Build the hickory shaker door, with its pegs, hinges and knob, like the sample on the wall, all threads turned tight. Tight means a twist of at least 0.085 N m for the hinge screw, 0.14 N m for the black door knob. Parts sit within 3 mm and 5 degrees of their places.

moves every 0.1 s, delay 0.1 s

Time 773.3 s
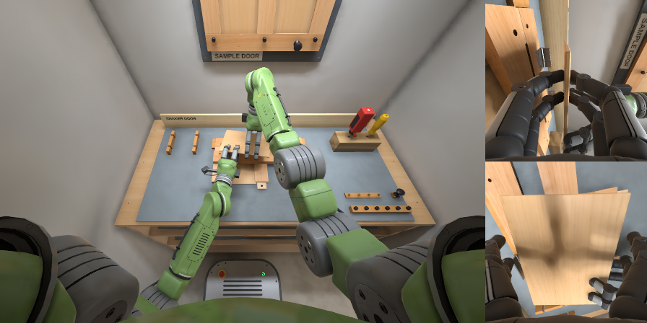C557 R508646368497599483485483403126t519414639i518587639m482587639r482414639e530591304 L487645359517514598502401514000t518508645i518492645m482492646r482508646e442645229 E500556

Rt500502501i500497502m500496502r500503502
Rt500506502i500489504m500487505r500511504 Lt500477486i500531479m500534479
Rt500496499i500505499m500504499r500496499
R500500499t500497499i500504499
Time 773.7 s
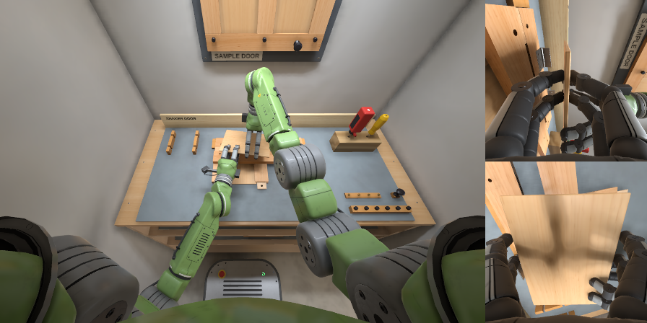C557 R508646368497599483485483403126t519422643i518577644m482577644r482423643e530591304 L487645359517514598502401514000t518508645i518492645m482492647r482508646e442645229 E500556

Rt500496498i500505498m500506498r500495498
Rm500502499r500498499
hold
hold
Rt500504503i500497502m500496502r500503502
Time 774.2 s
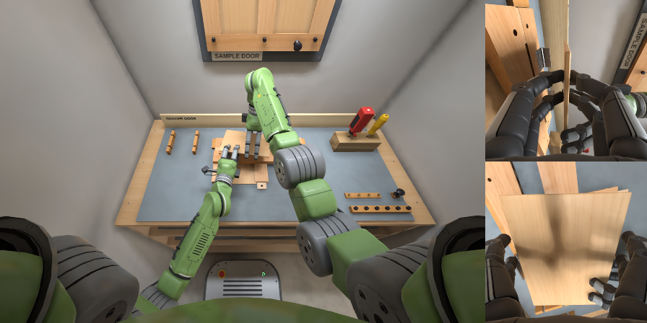C557 R508646368497599483485483403126t519418641i518582642m482582642r482418642e530591304 L487645359517514598502401514000t518508645i518492645m482492647r482508646e442645229 E500556

Rt500510505i500492505m500491505r500508505
Ri500494502m500495502r500506502
Ri500490504m500490504r500510504
Rt500514504i500476506m500475506r500524506
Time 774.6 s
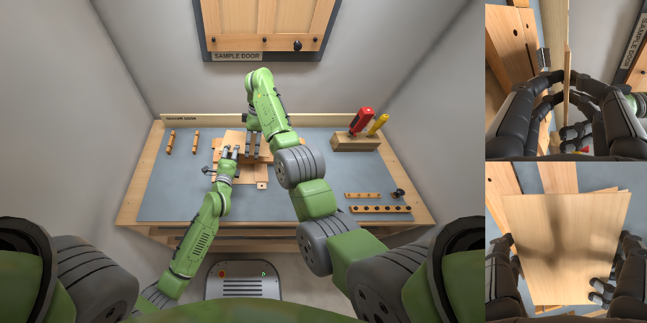C557 R508646368497599483485483403126t519424645i518578644m482578644r482423645e530591304 L487645359517514598502401514000t518508645i518492645m482492647r482508646e442645229 E500556

Rt500525506i500460508m500458508r500539508
Rt500526506i500459507m500457507r500541507
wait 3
Rt500521505i500467507m500465507r500534507 Lt500482490i500525486m500526486r500474486
Rt500519505i500470507m500468507r500530507 Lt500494497i500509496m500510496r500491496
Rt500517505i500473507m500471507r500528507 Lt500501500i500499500m500499500r500501500
Rt500516505i500475507m500473507r500526507 Lt500501500i500499500r500501500
